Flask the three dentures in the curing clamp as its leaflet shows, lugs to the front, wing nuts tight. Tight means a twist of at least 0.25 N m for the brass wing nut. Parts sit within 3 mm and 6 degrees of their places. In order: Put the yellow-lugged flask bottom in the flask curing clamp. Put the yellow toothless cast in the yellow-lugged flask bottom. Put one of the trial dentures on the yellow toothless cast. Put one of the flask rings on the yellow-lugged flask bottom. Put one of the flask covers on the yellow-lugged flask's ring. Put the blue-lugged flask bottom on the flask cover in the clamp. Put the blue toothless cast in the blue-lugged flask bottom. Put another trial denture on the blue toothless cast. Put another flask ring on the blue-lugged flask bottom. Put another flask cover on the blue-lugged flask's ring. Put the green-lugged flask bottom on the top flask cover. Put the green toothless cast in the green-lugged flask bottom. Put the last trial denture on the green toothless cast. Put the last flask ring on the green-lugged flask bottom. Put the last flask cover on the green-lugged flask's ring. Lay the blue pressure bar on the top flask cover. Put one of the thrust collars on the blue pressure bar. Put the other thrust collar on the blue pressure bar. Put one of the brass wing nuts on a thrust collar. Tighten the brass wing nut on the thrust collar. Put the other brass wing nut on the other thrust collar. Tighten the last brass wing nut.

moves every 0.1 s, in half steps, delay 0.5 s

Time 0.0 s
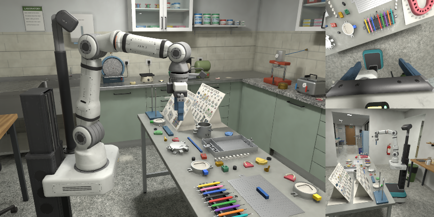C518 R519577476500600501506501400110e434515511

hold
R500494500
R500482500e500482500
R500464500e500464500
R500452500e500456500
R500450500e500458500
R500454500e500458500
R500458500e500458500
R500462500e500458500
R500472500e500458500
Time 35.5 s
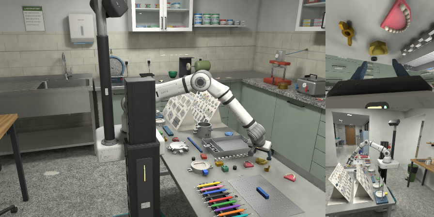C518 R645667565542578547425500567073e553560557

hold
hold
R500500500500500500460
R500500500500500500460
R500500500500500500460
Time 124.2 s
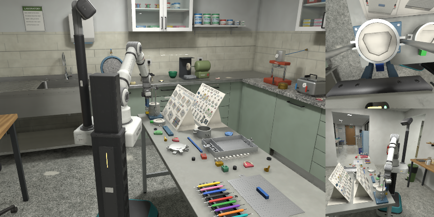C518 R471652756500600500527500404036e454529692

R535476387492462493500
R545480384492460493500
R554482383490458492500
R563486387489458494500
R572490392488458493500
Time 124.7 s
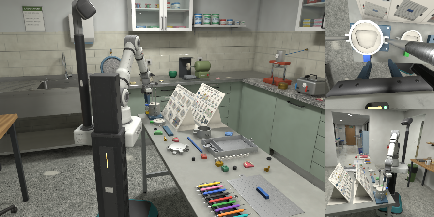C518 R473643743504600499543497410053e453518680

R582494398488458493500
R589496403488460493500
R596500408486460493500
R600504415486458493500
R604508421485458494500
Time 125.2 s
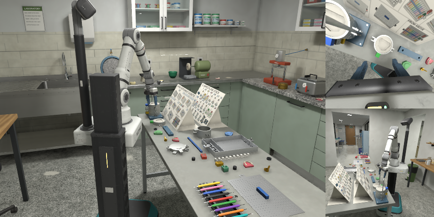C518 R486637712511599495573488433073e455507662

R609512425485460494500
R615514432483460494500
R618516439483460494500
R621518444482460496500
R621520449482460496500
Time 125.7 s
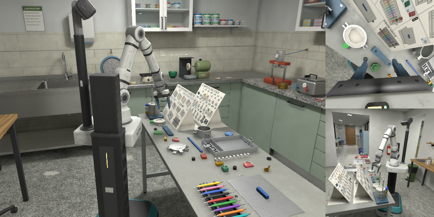C518 R510637687520598490592478467073e463505651

R619520456482460496500
R616522462482462496500
R614522468482464496500
R611524471482466497500
R614526474482466497500
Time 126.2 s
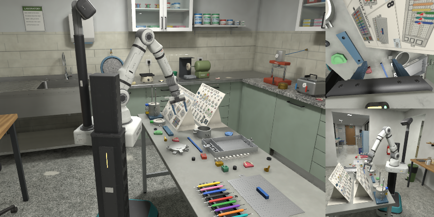C518 R540641670528595486596473507073e479510648

R620528476480464497500
R625532480479462499500
R628534483477462498500
R628536488477462498500
R626540489477462498500
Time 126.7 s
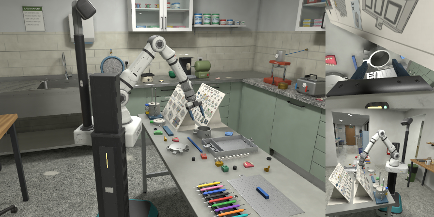C518 R570647660535592482587475543073e496521647

R615540494477466498500
R601540497479470499500
R572532501485478499500
R544526501490486498500
R521514501494492498500
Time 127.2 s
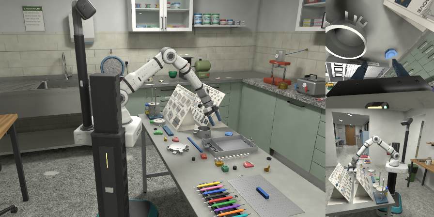C518 R602655655542588478566487574073e514540647

hold
hold
hold
hold
hold
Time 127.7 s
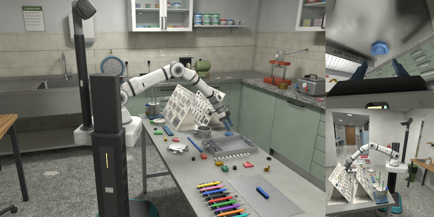C518 R624665655547584475547500588073e525560647

hold
R503514499
R505528498
R504534500
R502530501
R500522500
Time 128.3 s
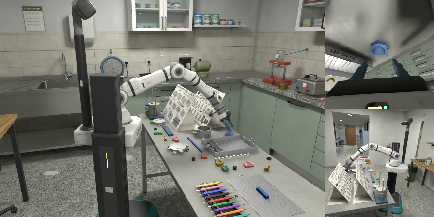C518 R625665655548584475546500589073e526561648

R500516500
hold
hold
R498498499500500500460
R498500499500500500460
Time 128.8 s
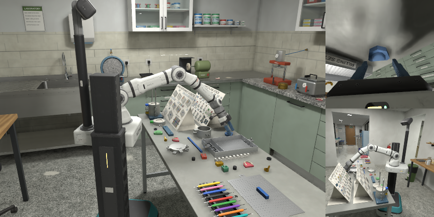C518 R626672655548584475546501589073e527566648

R500500500500500500460
hold
hold
hold
hold
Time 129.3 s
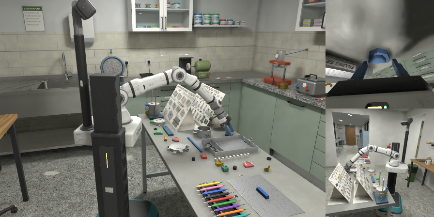C518 R626674655548584475546500589073e528567648

R500500500500500500460
R500500500500500500490
R500500500500500500490
R500500500500500500490
hold
hold
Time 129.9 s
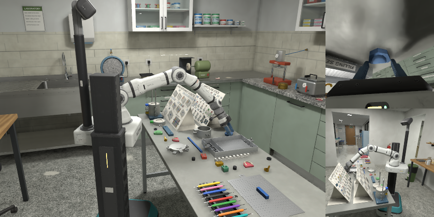C518 R626674655548584475546500589064e528567648

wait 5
R500474500
R499448502
R492426510503496499500
R482416521502492501500
R466402539500490500500
R451394552500488500500
R442394558500486500500
R438400558501486503500
R438410558501488503500
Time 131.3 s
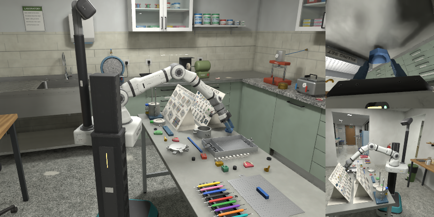C518 R625665656549584476545500589064e525560648

R438414558500488500500
R435418559500488500500
R431420560502488501500
R425422564502488501500
R419422568500488500500
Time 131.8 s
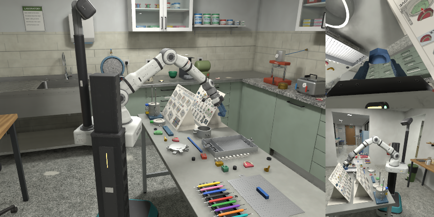C518 R612638668551584482534499594064e511537650

R417426569500488500500
R417430569501488498500
R415434569501488498500
R410436571500486500500
R404440575500486500500
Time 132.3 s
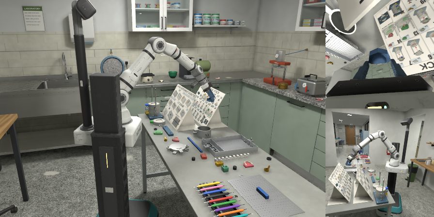C518 R594616684553584489523498597064e493520652

R401446576501488498500
R399452578501488498500
R399458578501488498500
R396466579501488498500
R394474580501488498500
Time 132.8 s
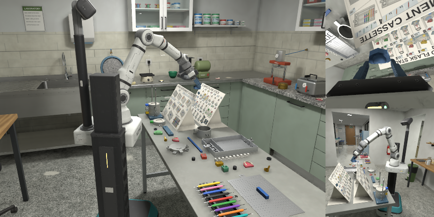C518 R571597703556583495511498599064e474509651

R392484579499488497500
R398490573499488497500
R436496547
R477500517
hold
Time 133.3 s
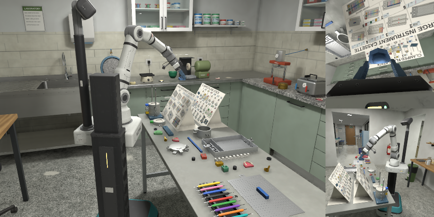C518 R544585723558582502500498600064e459504651

hold
R454508532501494498500
R409520562501490498500
R391536575500488496500
R398552569500488496500
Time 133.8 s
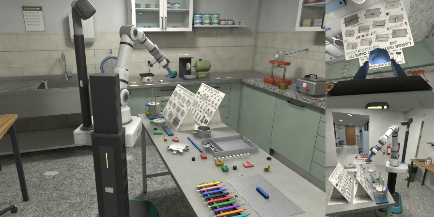C518 R523583737559581506492498600064e452503655

R412574559499488497500
R422590550501488498500
R441592538501490498500
R461586524501490498500
R475580514501492498500
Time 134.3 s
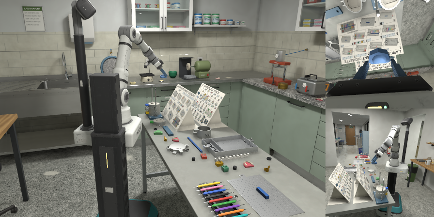C518 R508587747560579509487498599064e448505660

R484578509499494497500
R491576507499494497500
R494576504500494500500
R498578499
R499576497
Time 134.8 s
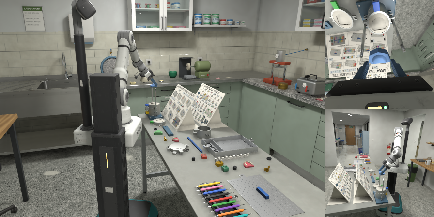C518 R490609759561578515477499597064e443512674

R500560500
R500540500
R501522498
R501512498
hold
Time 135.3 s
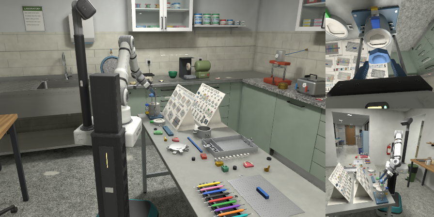C518 R488630761562577518472500596064e443520684

hold
hold
hold
hold
hold
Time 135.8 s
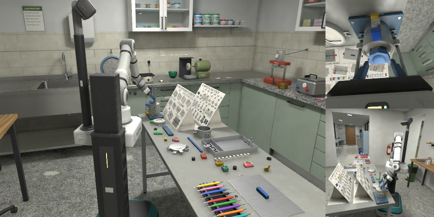C518 R488640761562577518472500596064e444525690

hold
R514510503
R526518505500502500500
R520520503
R506512502
R498508499501500498500
R498508499
R496506499
R494502498499500502500
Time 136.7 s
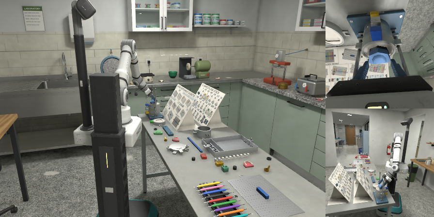C518 R490643761562577517473500596064e446527691

R496504499497500508500
R502506501498500512500
R504508500496500516500
R504508500496500516500
hold
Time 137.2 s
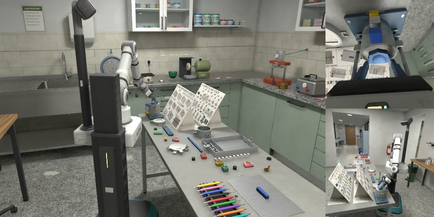C518 R491645761562576517473500596064e446529693

hold
hold
hold
R500500500500500500510
R500500500500500500509
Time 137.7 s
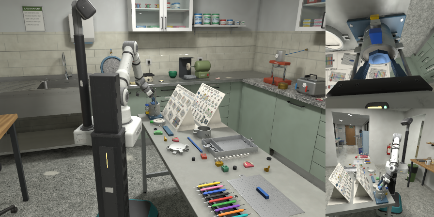C518 R491647761554583515474500596064e448529692

hold
hold
R500496500
R496474499
R494448498500500500493
R494426498
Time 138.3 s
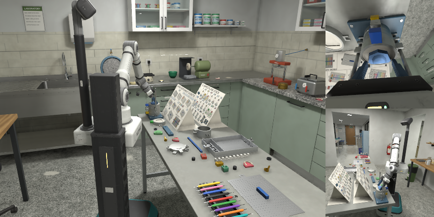C518 R491647761553584514474500596073e449529692

R498416499
R500410500
R500408500
R501410498
R504414495500504500500
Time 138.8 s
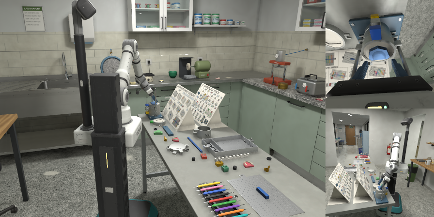C518 R490641761553584514474500596065e448525689

R515426482501508503500
R531440462500512504500
R553458432500518506500
R568476408499522508500
R575492396499522508500
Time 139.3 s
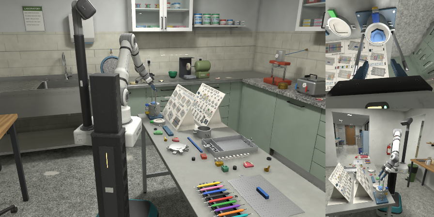C518 R490618761553584515473500596066e446515678

R576504394500522506500
R574512393500524506500
R574518391498524506500
R574520391499524504500
R573522390499524504500
